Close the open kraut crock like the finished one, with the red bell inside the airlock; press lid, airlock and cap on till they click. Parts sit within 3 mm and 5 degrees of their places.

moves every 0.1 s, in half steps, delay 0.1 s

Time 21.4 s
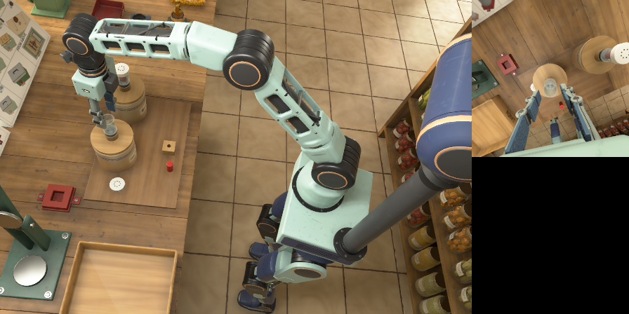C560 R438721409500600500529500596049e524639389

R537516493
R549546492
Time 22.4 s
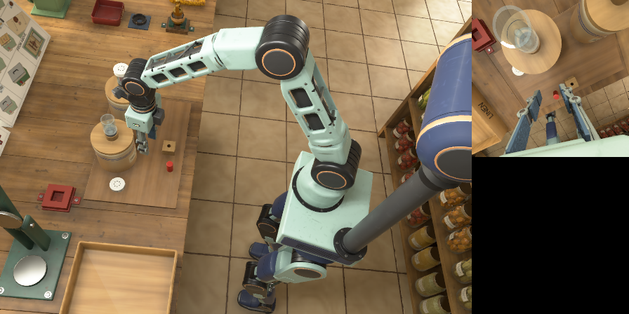C560 R468752402500600500529500596045e537628387

R554564489
R541548492
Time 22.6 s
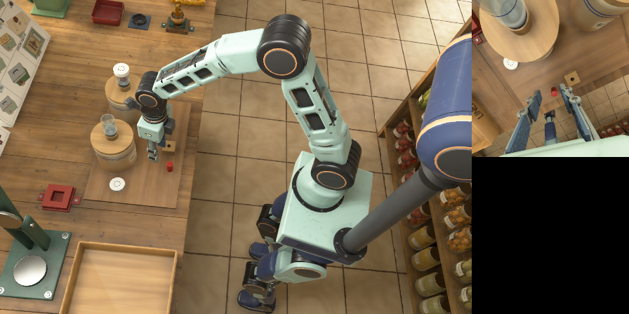C560 R475759401500600500529500596045e537628387

R524530496
R509512498
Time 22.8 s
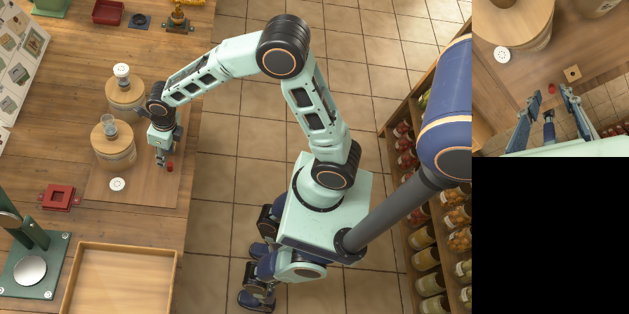C560 R479764400500600500529500596045e536629387

hold
hold
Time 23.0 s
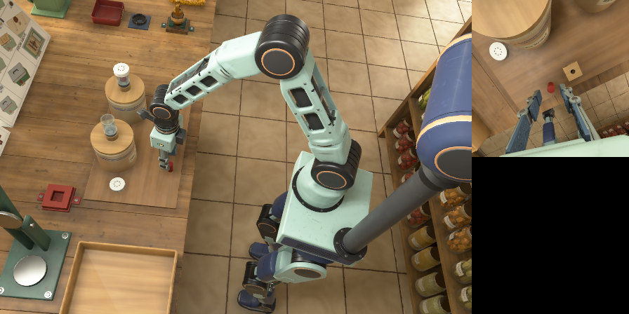C560 R479765400500600500529500596045e536629387

R502512500
R504526501
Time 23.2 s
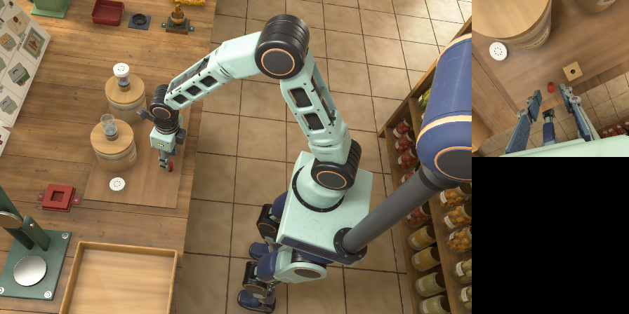C560 R479765400500600500529500596045e536629388

R504532501
R502526500
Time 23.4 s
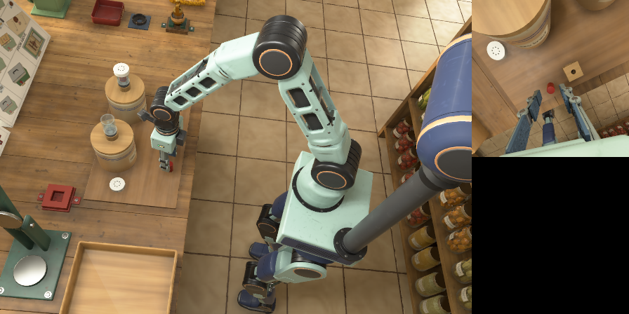C560 R480768400500600500529500596045e534631388

R500514500
hold
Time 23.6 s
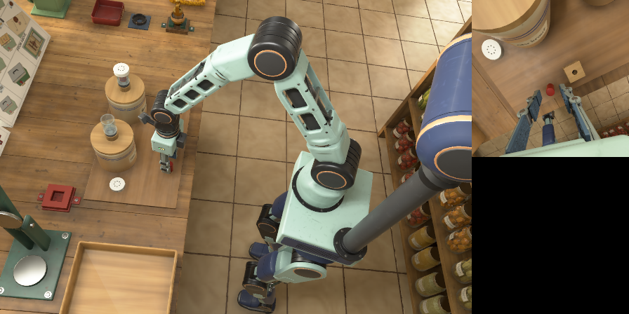C560 R480771400500600500529500596045e533632389

hold
R500500500500500500460
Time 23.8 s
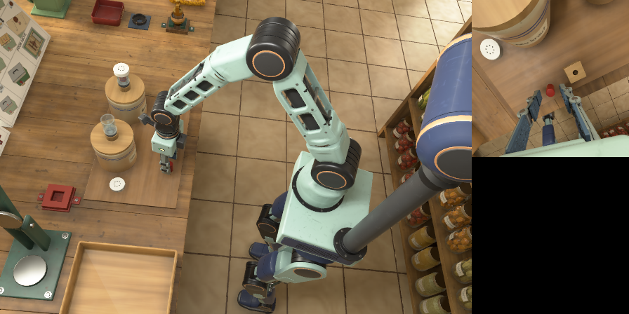C560 R480771400500600500529500596045e533632389

R500500500500500500460
R500500500500500500460
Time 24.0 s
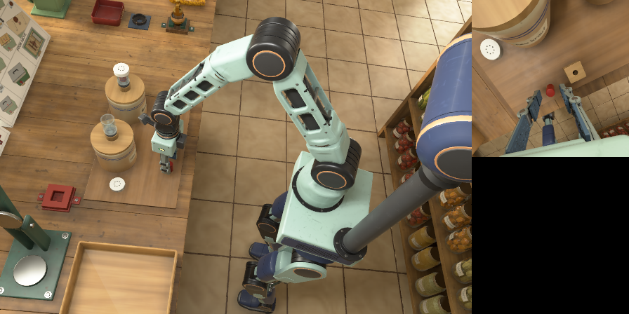C560 R480771400500600500529500596041e533632389

R500500500500500500464
hold
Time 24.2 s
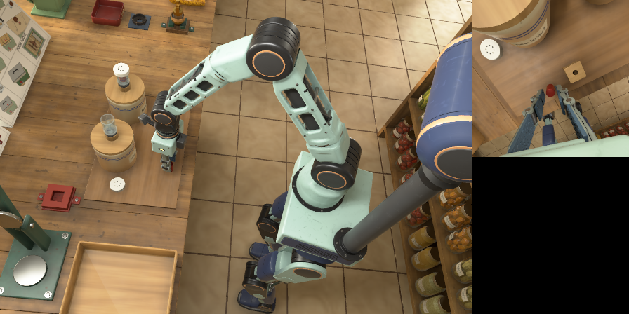C560 R480771400500600500529500596020e533632389

hold
hold
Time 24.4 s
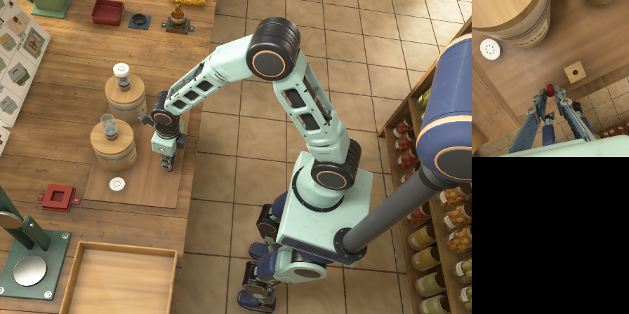C560 R480771400500600500529500596020e533632389

hold
R500474500
R500444500
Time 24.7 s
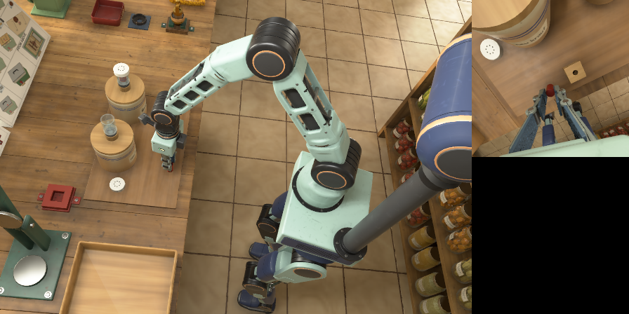C560 R480771400501600500529500596020e534631388

R502416500
R500402500
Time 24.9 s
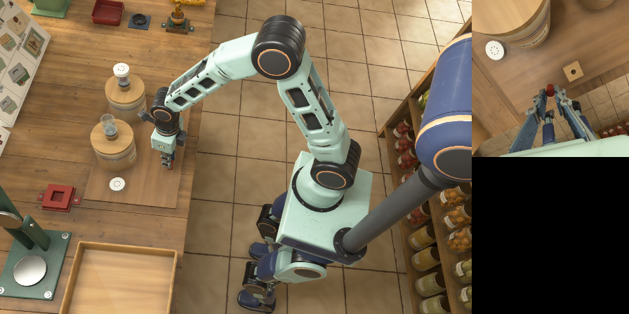C560 R480763400500600500529500596020e539627387

R498396500
R496394501
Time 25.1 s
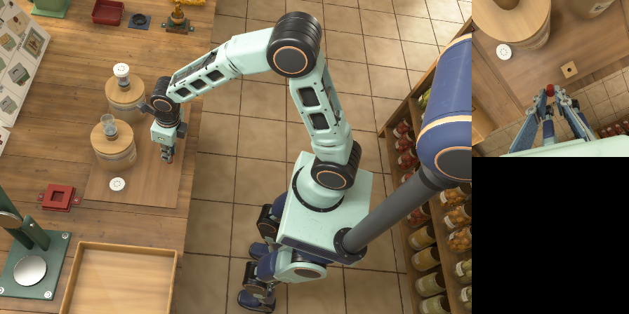C560 R480752400500600500529500596020e546623384

R487394503
R478398505
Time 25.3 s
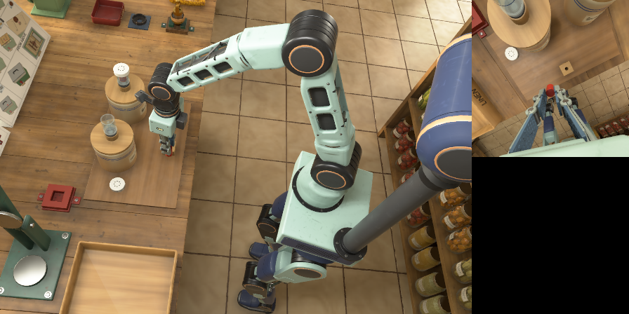C560 R479740401500600500529500596020e551620383

R468412504500502500500
R464430505500508500500
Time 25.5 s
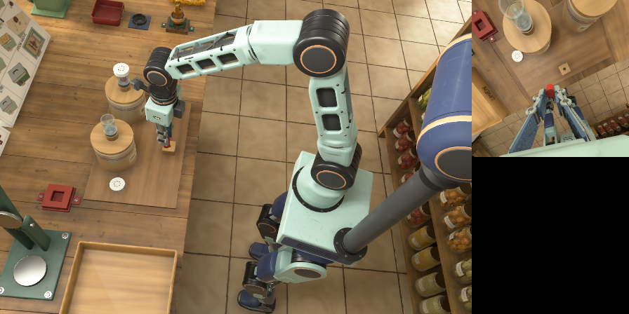C560 R476729401500600500529500596020e553619382

R461446507500518500500
R459460508500530500500
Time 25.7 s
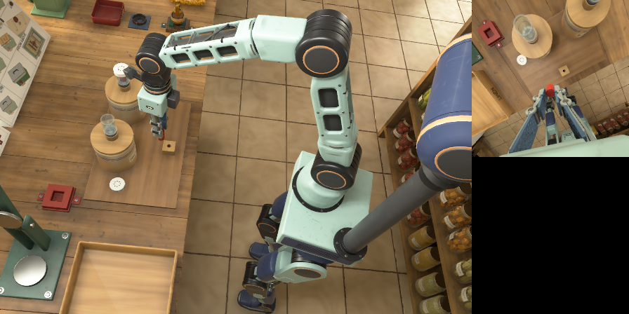C560 R472722402500600500533500594020e551619382

R456470510500536500500
R454474509500536500500
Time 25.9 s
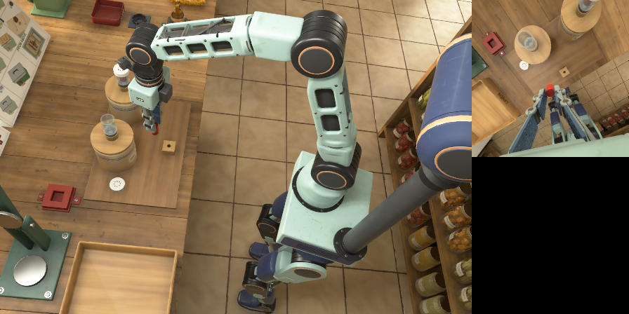C560 R468718403500600500545500589020e548621382

R450478510500534500500
R446484511500534500500
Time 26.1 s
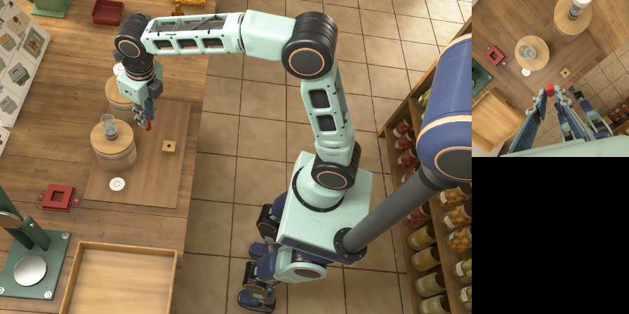C560 R463715404500600500556500583020e544623383

R442490510500536502500e455530514
R437494511501536502500
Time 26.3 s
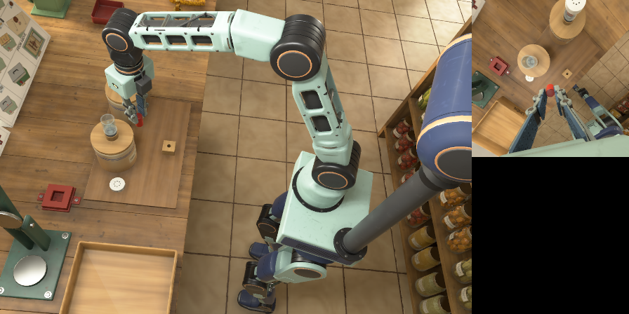C560 R456714405501600500567500575020e538627384

R435498515501534502500
R433502512500534502500
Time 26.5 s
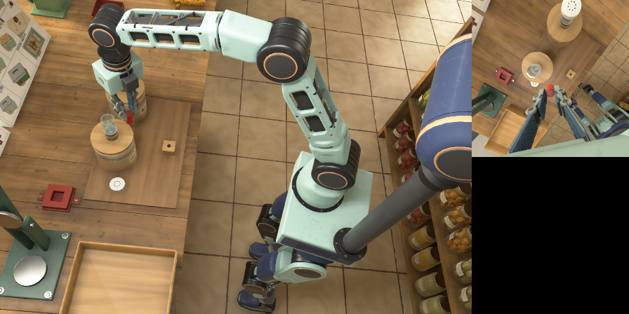C560 R450713406501600500576499565020e532631385

R439506512500530502500
R451508508500522500500
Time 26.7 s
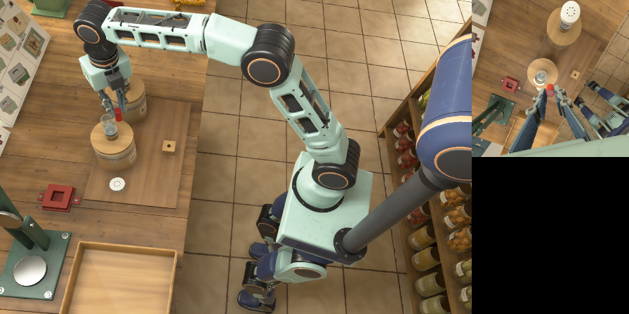C560 R442714408501600500584500554020e526637386

R472504505502512500500
R491502502
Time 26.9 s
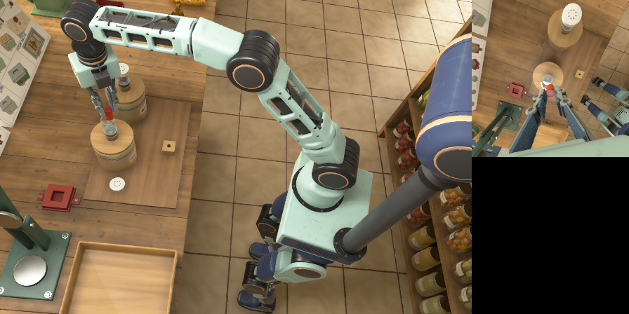C560 R437715408501600500588499548020e522641386

R502498500500500502500
hold
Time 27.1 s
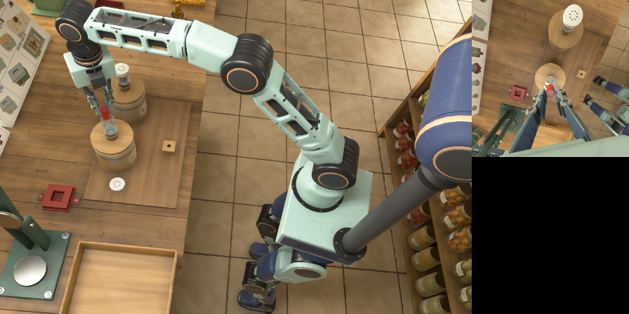C560 R437715409500600500588499548020e522641386

R500502500
R500514500
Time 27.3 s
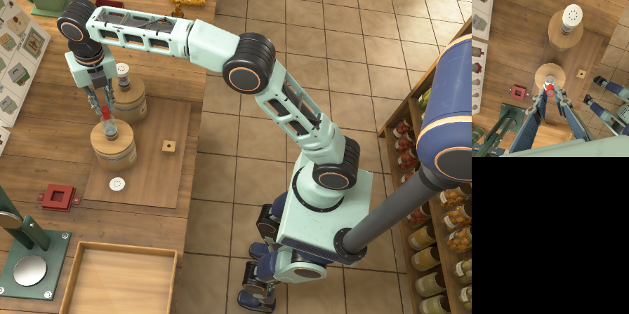C560 R437714409500600500588500548020e522640387

R500526500
R500532500
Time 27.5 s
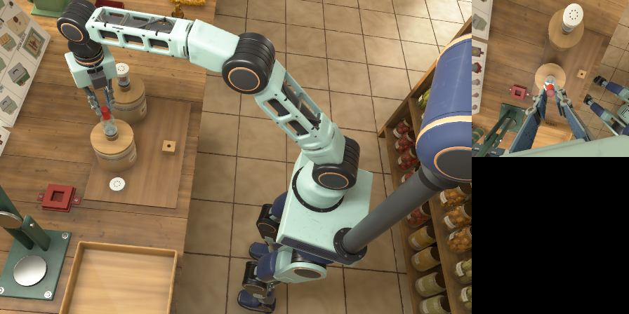C560 R437716409500600500588500548020e522641387

R498534500
R500534500
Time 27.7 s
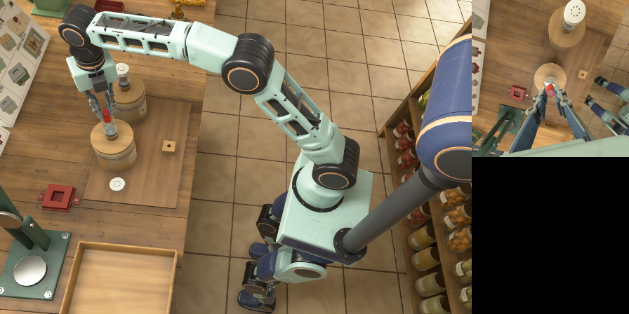C560 R437720409501600500588500548020e522641387

R500532500
R500520500
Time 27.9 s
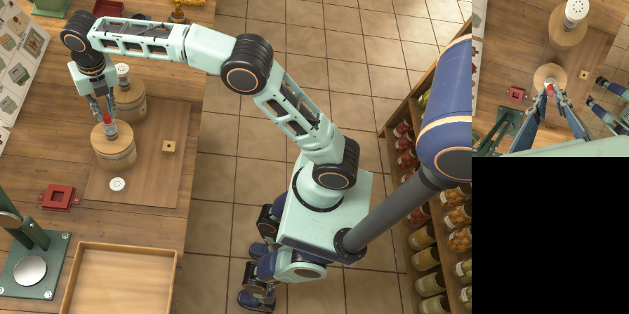C560 R437724409500600500588500548020e521642387

hold
hold
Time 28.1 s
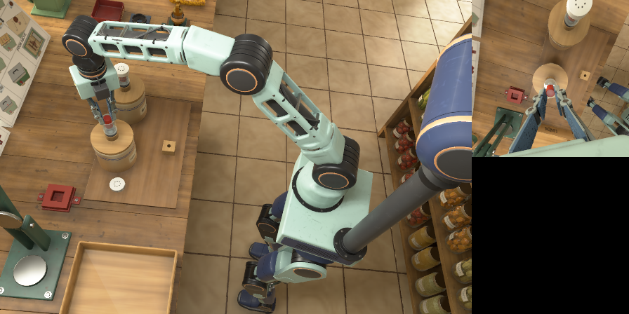C560 R437725409500600500588500548020e521642387

hold
hold
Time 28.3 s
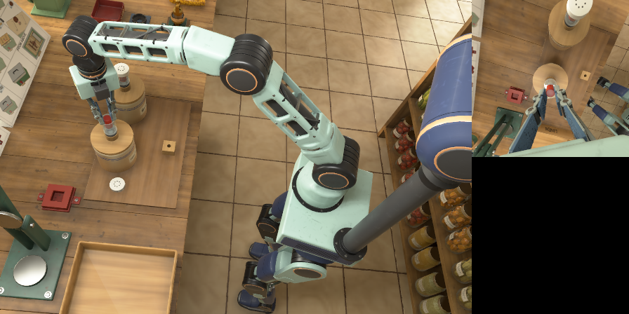C560 R437725409500600500588500548020e521642387

R500500500500500500516
hold
hold
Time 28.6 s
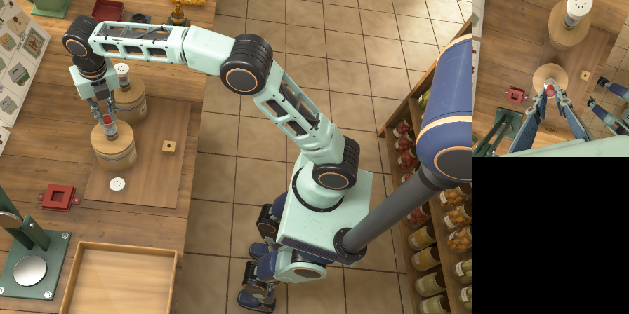C560 R437725409500600500588500548023e521642387

hold
hold
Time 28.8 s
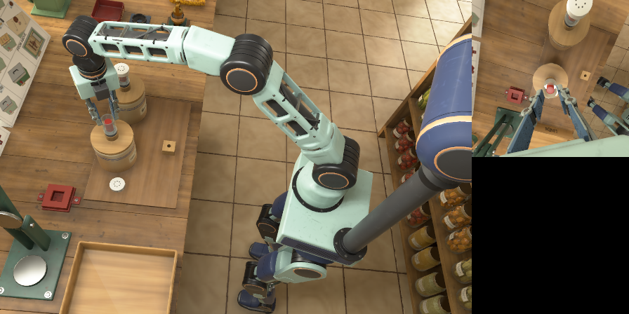C560 R437725409500600500588500548036e521642387

hold
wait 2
R501482496
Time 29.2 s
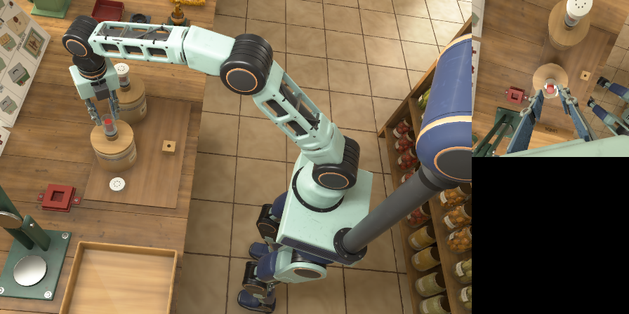C560 R437725409500600500588500548036e521642387

R502466492500500500534
R503474478
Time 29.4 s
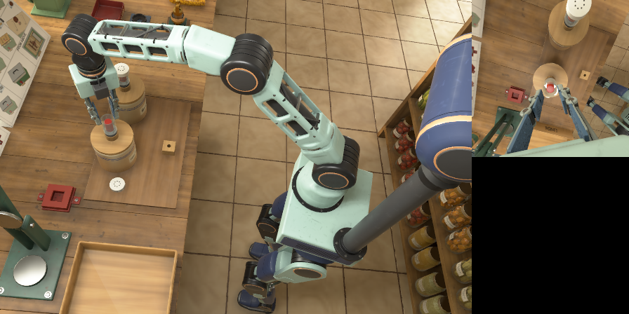C560 R437722408500600500588500548036e522641386

R503498462
R504522441
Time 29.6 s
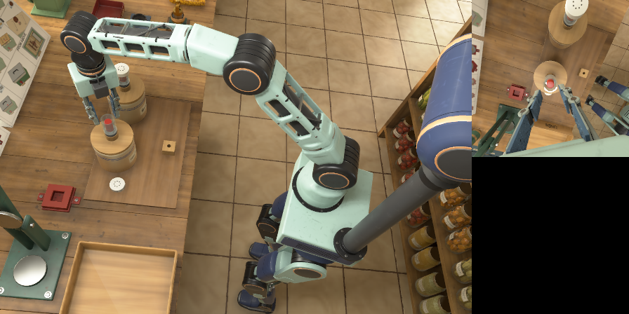C560 R438721404500600500588500548055e523639384

R508542428
R508558426
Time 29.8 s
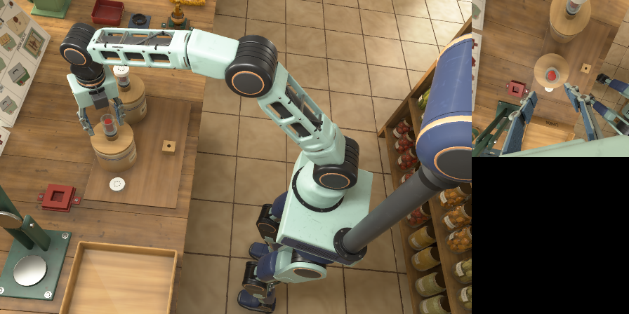C560 R439725396500600500588500548070e524638381

R509570432
R507584448
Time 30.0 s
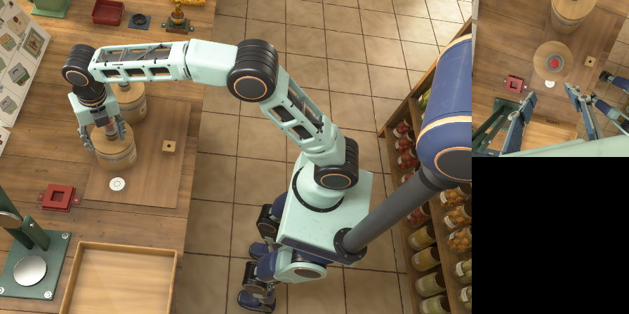C560 R440733388500600500588500548070e523638378

R504594466
R500596484
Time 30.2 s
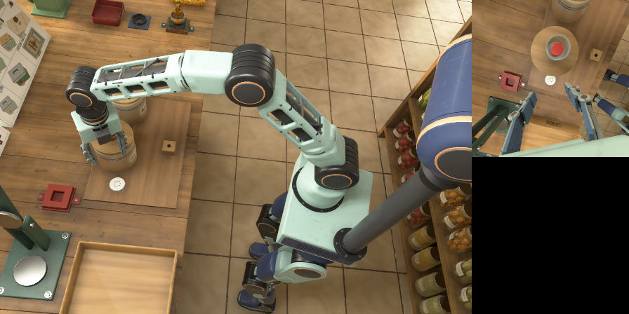C560 R440743384501600500588499548070e521640377

R499600496
R500598500
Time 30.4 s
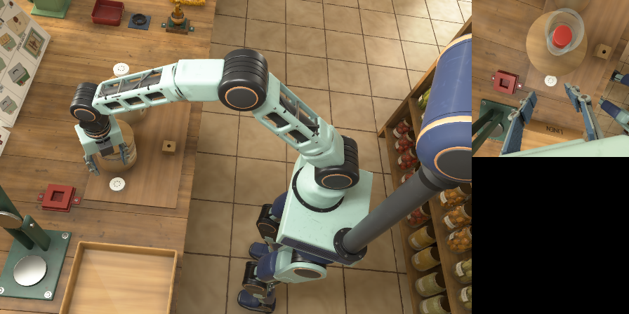C560 R440754384501600500588499548070e518644377

R500592500
R500572500
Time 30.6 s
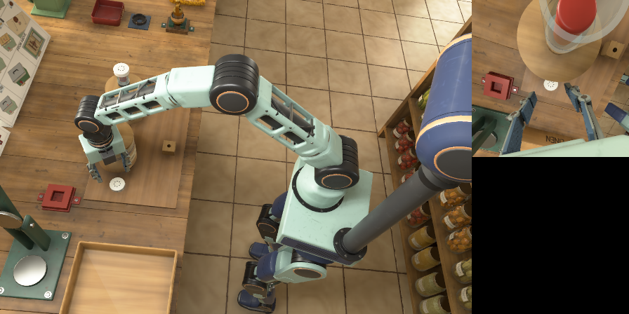C560 R440765384501600500588499548070e514648377

R500552500
R500526500
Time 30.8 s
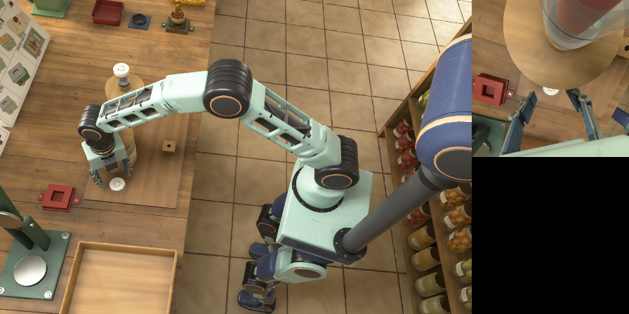C560 R440771384501600500588499548070e512651377

hold
hold
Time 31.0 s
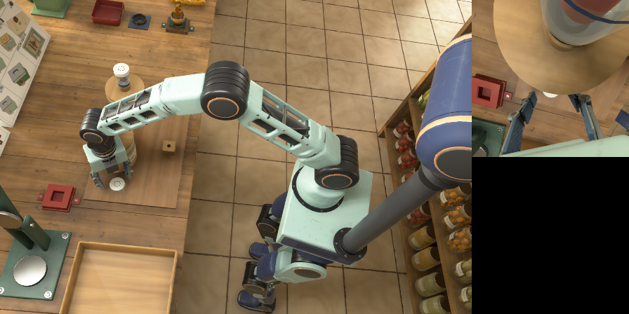C560 R440772384501600500588500548070e512651377

hold
hold
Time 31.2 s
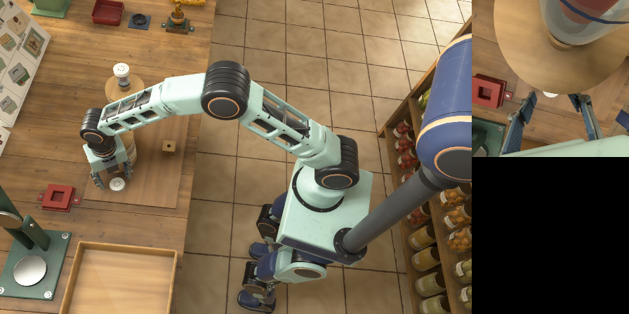C560 R440772384500600500588500548070e512651377

R502514499
R505528497
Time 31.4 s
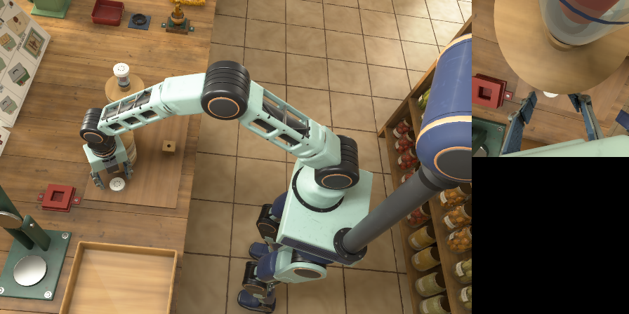C560 R440773384500600500588500548070e512651377

R502534499
R500528500
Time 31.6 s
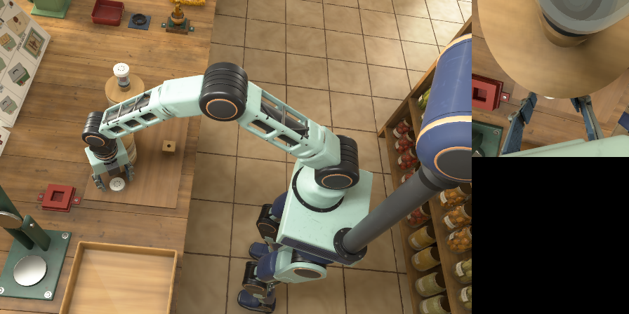C560 R441776383501600500588500548070e511653377

R500516500
R500504500
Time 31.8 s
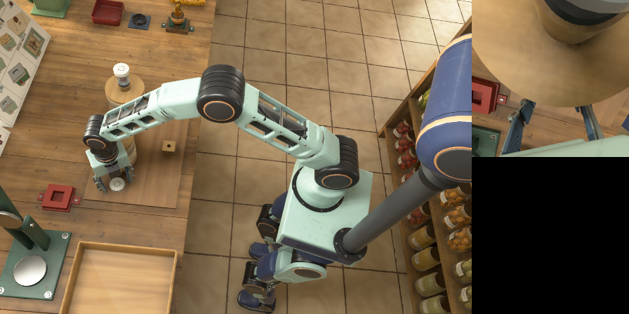C560 R441778384501600500588499548070e510654377

hold
R500500500500500500460
R500500500500500500460
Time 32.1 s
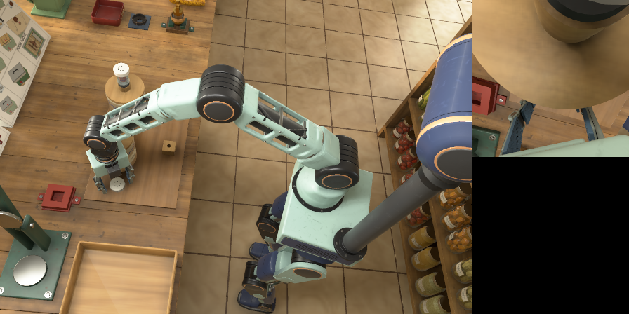C560 R441778384500600500588500548070e510654377

R500500500500500500460
R500500500500500500460
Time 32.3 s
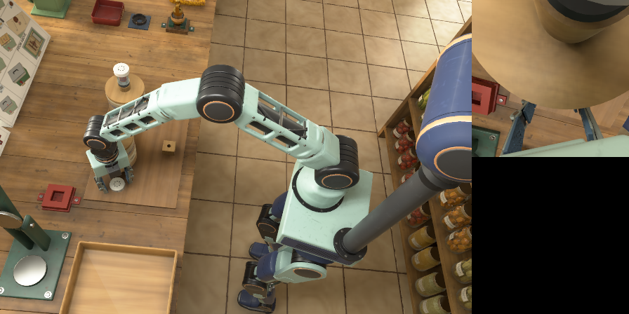C560 R441778383501600500588500548052e510654377

R500500500500500500460
R500500500500500500490
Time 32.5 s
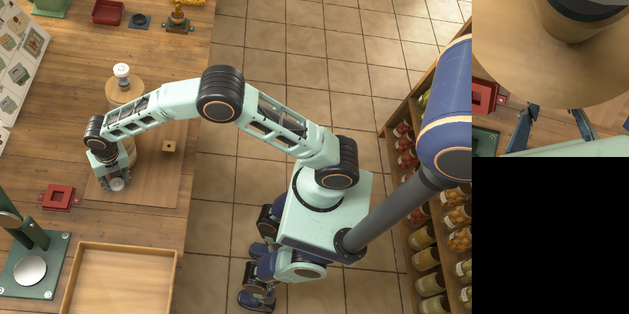C560 R441778384501600500588500548045e510654377

R500500500500500500490
R500500500500500500490
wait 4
R500474500
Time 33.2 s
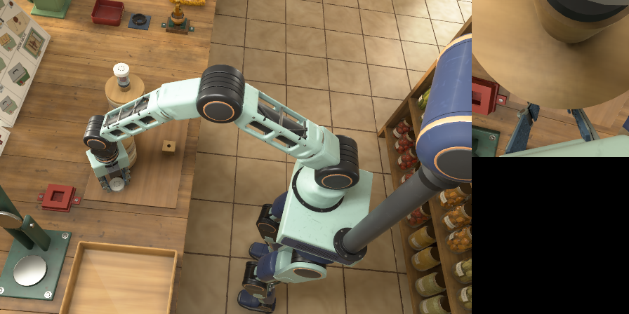C560 R441778384500600500588500548045e510654377

R500446500
R500418500
